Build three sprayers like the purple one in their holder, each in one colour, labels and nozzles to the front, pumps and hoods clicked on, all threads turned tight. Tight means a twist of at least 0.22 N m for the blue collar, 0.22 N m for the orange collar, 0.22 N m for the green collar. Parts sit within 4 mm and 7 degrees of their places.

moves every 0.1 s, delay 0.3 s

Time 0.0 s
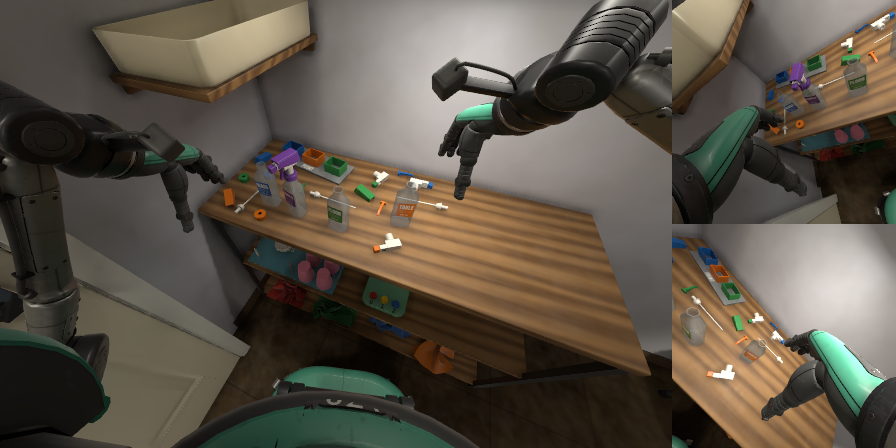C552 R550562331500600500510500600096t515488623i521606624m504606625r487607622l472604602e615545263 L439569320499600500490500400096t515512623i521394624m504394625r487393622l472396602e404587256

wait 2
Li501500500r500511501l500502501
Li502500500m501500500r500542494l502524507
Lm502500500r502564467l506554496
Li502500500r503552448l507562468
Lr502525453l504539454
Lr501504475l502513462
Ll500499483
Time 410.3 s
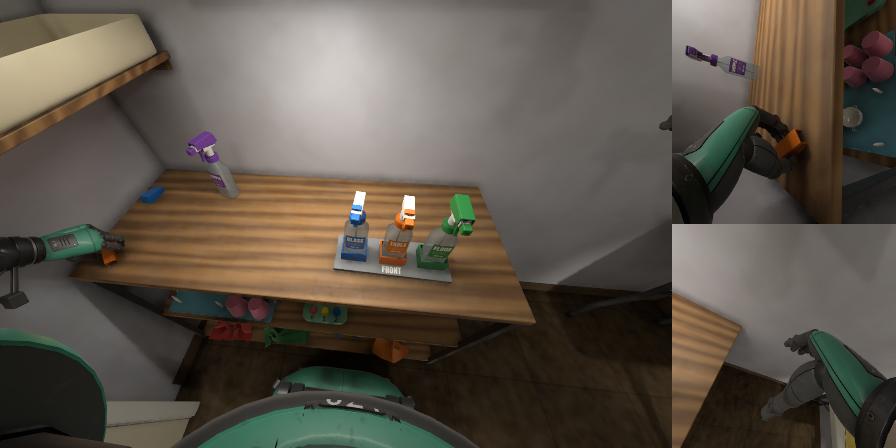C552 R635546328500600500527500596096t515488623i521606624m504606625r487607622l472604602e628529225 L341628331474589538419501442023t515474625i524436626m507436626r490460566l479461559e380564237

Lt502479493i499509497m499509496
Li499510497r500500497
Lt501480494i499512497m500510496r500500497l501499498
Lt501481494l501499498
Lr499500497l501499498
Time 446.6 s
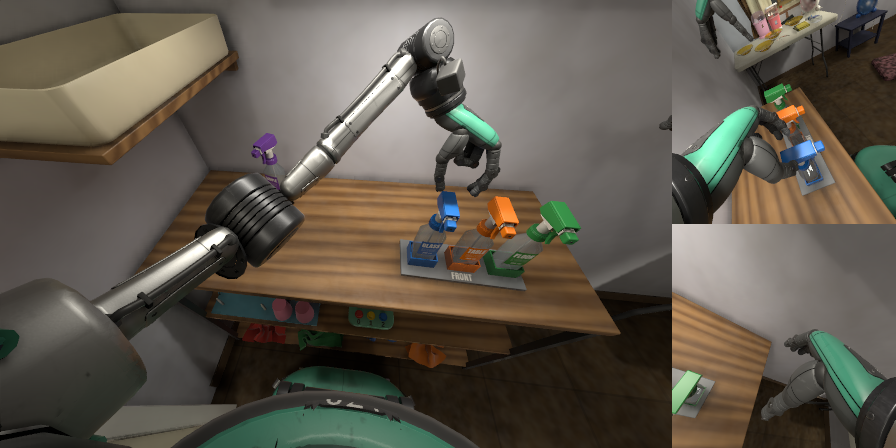C552 R635547328500600500527500596096t515488623i521606624m504606625r487607622l472604602e628529225 L553566328501596472400503505042t515482624i524425626m506425625r490460566l479461559e470556298

L473470514490465492500e442502510
L464467515489461490500e437504505
L458469516489459489500e441509497
L454473516491459488500
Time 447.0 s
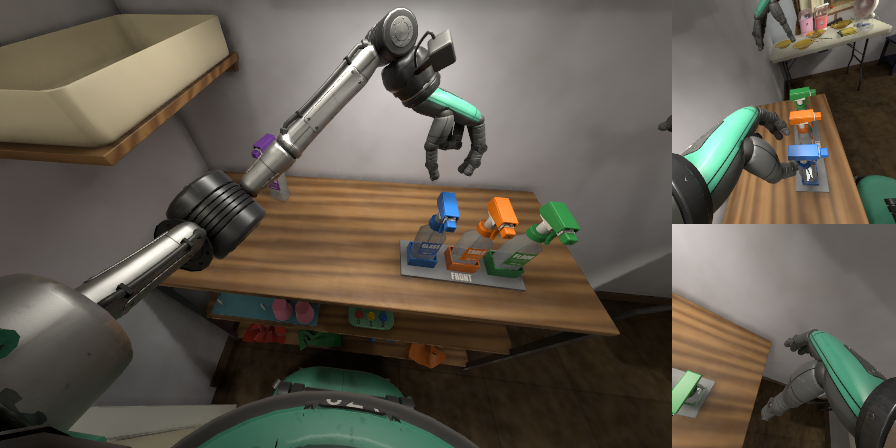C552 R635547328500600500527500596096t515488623i521606624m504606625r487607622l472604602e628529225 L546557332521592467406509467042t515482624i524425626m506425625r490460566l479461559e452557302

L452478516493459489500
L454485514495463491500
L458490513496468493500
L462495512497473494500
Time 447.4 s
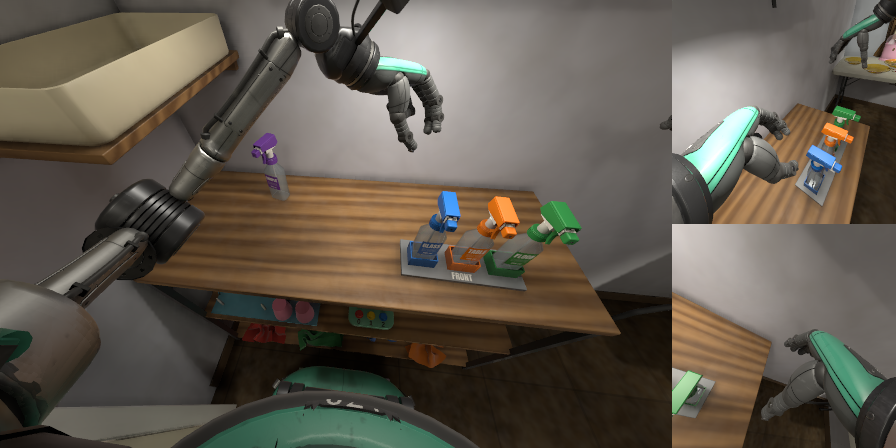C552 R635546328500600500526500596096t515488623i521606624m504606625r487607622l472604602e629529225 L529545339552582478442515420042t515482624i524425626m506425625r490460566l479461559e430561298

L463498512498475496500
L456502515499470497500
L446506519499465497500
L440511522498463498500
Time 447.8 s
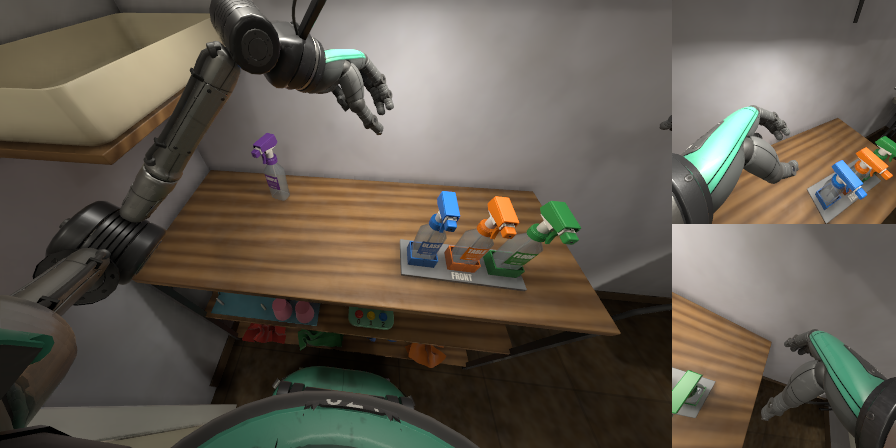C552 R635546328500600500527500596096t515488623i521606624m504606625r487607622l472604602e628529225 L513542345565576500481516403042t515482624i524425626m506425625r490460566l479461559e417565292

L440515525497464500500
L443520527496466502500
L445523529496468504500
L446526530494470505500e491493498
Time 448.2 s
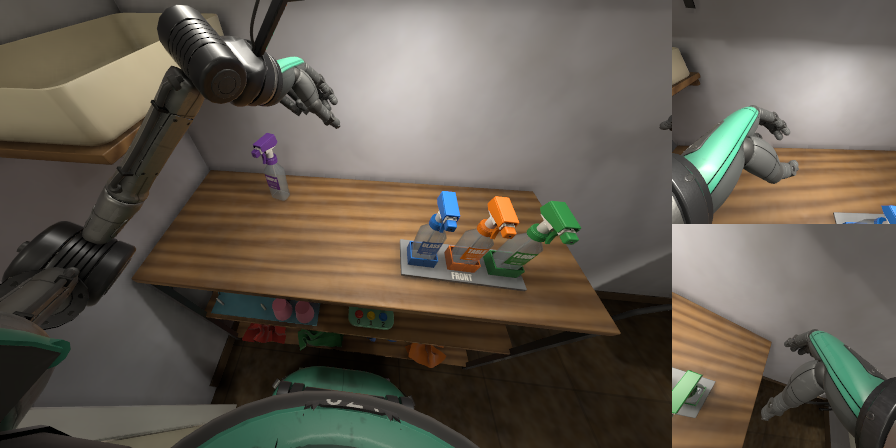C552 R635546328500600500527500596096t515488623i521606624m504606625r487607622l472604602e629529225 L490546355560574530531513406042t515482624i524425626m506425625r490460566l479461559e408567286

L448528532492472505500e495490502
L449529534490473505500e503492507
L454529535489474505500e512496511
L463526531489478504500e516496514
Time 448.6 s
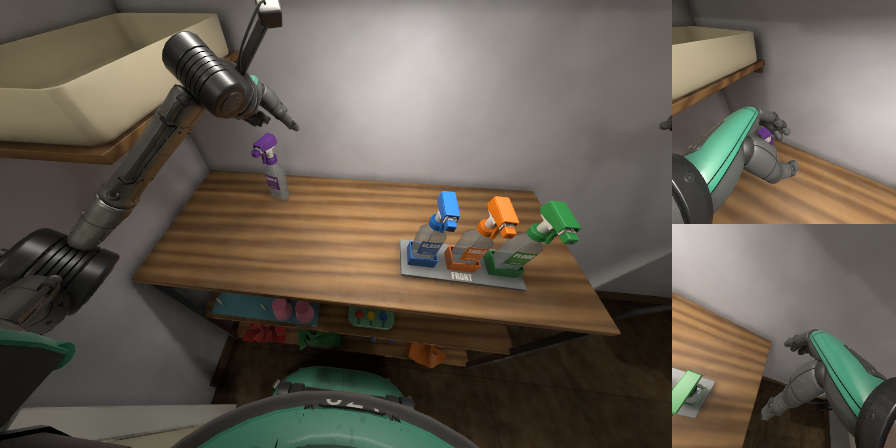C552 R635546328500600500527500596096t515488623i521606624m504606625r487607622l472604602e628529225 L467556367540579546567509426042t515482624i524425626m506425625r490460566l479461559e404565284

L473521526490482503500e517495515
L482516519491485502500
L489511514493487501500
L494506508496491500500
